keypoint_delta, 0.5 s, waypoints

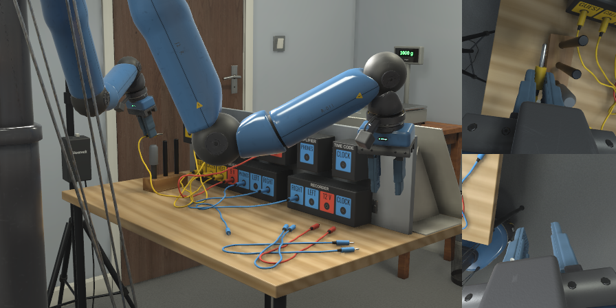R 298 288 1192, 12 97 23, 89 0 -45, 34. L -262 323 2058, 25 94 23, 69 0 -73, 14. Base. Camera 500, 0 19 98, 100 0 0

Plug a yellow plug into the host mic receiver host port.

R500499500500501500500501500 L570505549494501507515500489 B500500500
